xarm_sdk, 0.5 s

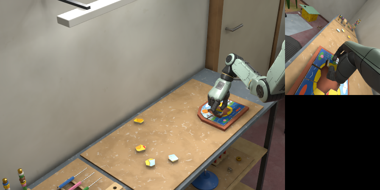R 495 -156 51, 0 0 -100, 5 100 0, 13, tips 22 33 129, 23 77 131, 8 54 76, -14 52 67. Base. Camera -359 1302 1227, 58 -61 -54, -74 -68 -2
arm.set_servo_cartesian([495.3, -155.9, 51.0, 179.9, 0.1, 177.0])
arm.set_gripper_position(93)
arm.move_thumb(22.1, 33.4, 129.5)
arm.move_index(23.3, 76.6, 131.1)
arm.move_middle(8.2, 53.8, 75.7)
arm.move_ring(-13.8, 52.1, 67.1)
base.move(0.0, 0.0, 0.0)

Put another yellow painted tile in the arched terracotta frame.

arm.set_servo_cartesian([495.1, -154.5, 41.5, 179.9, 0.1, 175.7])
arm.set_gripper_position(0)
arm.move_thumb(22.0, 38.4, 127.3)
arm.move_index(24.4, 70.2, 128.5)
arm.move_middle(8.2, 53.9, 75.9)
arm.move_ring(-13.8, 52.2, 67.1)
